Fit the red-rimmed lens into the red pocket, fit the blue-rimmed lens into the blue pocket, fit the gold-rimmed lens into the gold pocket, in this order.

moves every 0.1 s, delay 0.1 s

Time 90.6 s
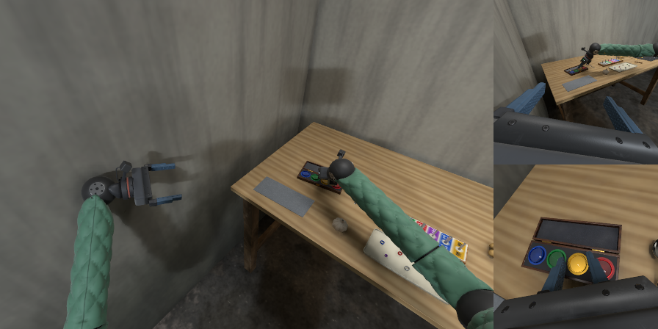C541 R590681440509576564599500486039e635649289 L443633384590519539533529410110e404685253

R497461479
R495460470
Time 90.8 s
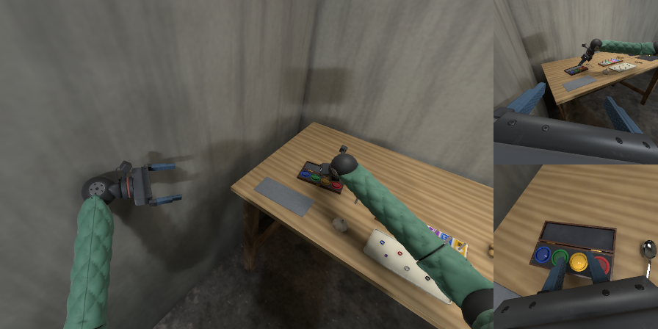C541 R590674437509577563599500486039e637647288 L443633384590519539533529410110e404685253

R495464465
R495470464499500500500
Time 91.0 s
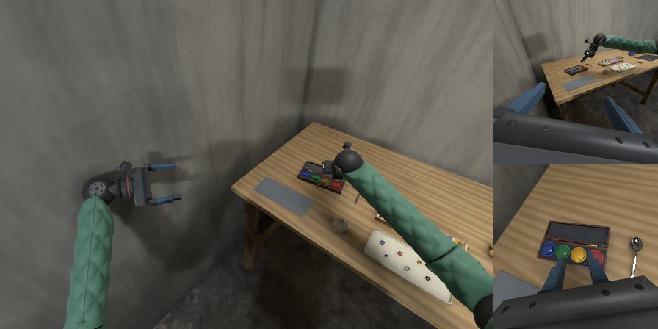C541 R589665430509577563599500486039e641646286 L443633384590519539533529410110e404685253

R495477467
R495483473
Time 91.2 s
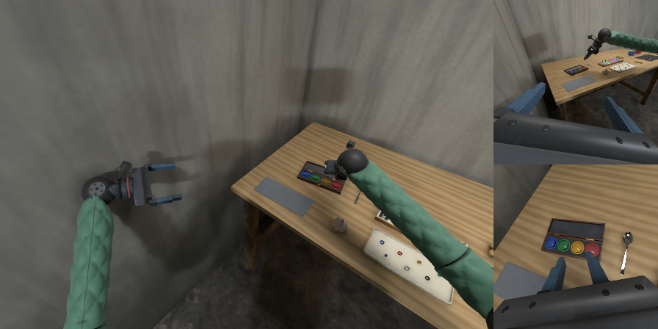C541 R588660422509577563599500486039e645644283 L443633384590519539533529410110e404685254

R497489481
R498493488
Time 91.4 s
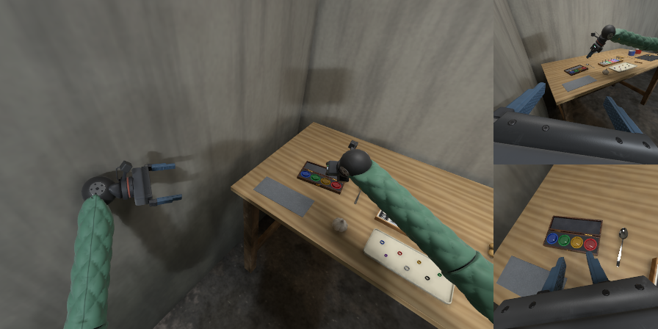C541 R587657417509577563599500486039e647644280 L443633385590519539533529410110e404685254

hold
hold
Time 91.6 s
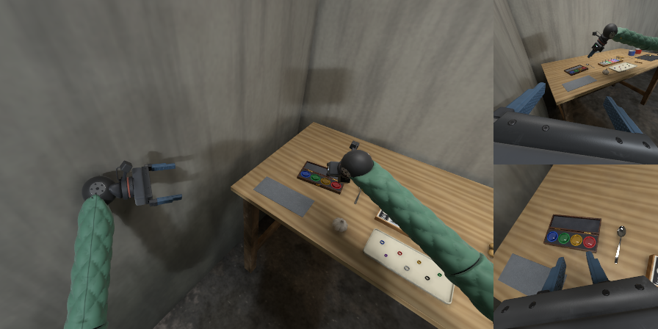C541 R587656416509577563599500486039e648643278 L443633385590519539533529410110e404685254

hold
hold
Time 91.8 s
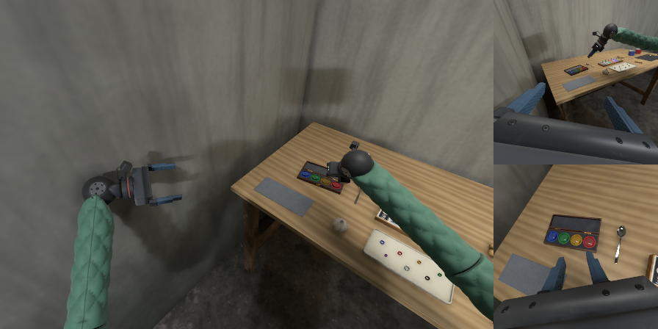C541 R587656416509578563599500486039e648643278 L443633385590519539533529410110e404685254

hold
hold
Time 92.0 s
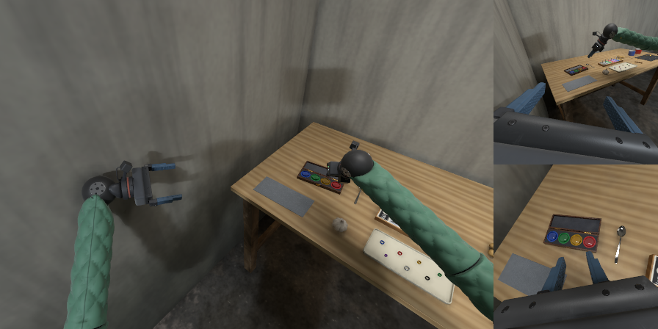C541 R587656416509578562599500486039e648643278 L443633385590519539533529410110e404685254

hold
hold
